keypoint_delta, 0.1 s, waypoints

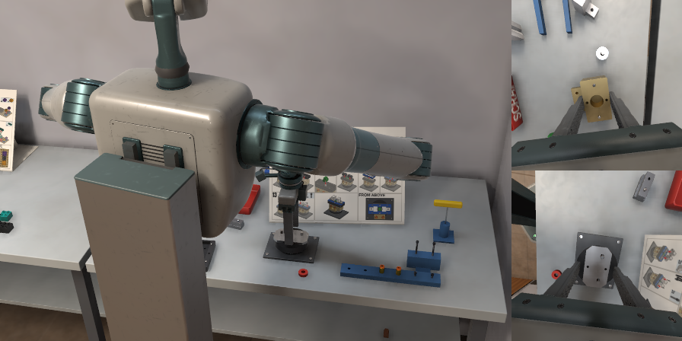R 57 1106 1465, 1 100 0, 23 0 97, 76. L -351 1135 1782, -1 100 0, -99 -1 14, 56. Base. Camera 2019, -2 52 85, 100 4 0

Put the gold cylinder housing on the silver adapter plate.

R557485467471500512530500488 L525440481512499512486499489 B500500500
